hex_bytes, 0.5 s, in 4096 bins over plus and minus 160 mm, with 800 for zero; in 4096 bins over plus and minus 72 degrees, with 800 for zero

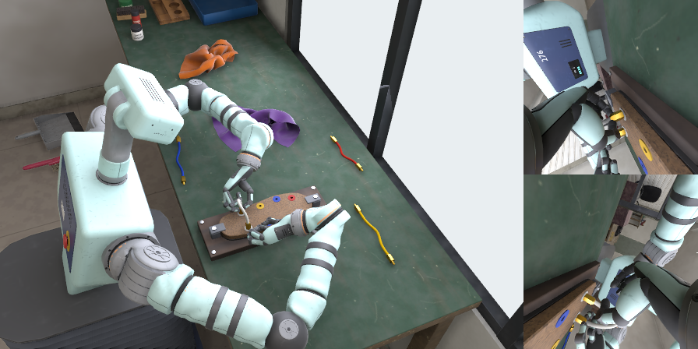R -15 1003 736, -60 47 65, -74 0 -68, 14, tips 14 21 91, 14 58 92, 5 36 62. L -52 1025 805, 30 56 -77, 93 0 37, 0, tips 12 -30 91, 15 -49 92, 6 -37 55. Base. Camera 1084, 0 74 67, 100 0 0

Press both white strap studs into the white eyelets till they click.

800800800800800800D288008008008008008008008008007DD80071F800800800DA87F98A382C7E674D82D80080A83D800800800
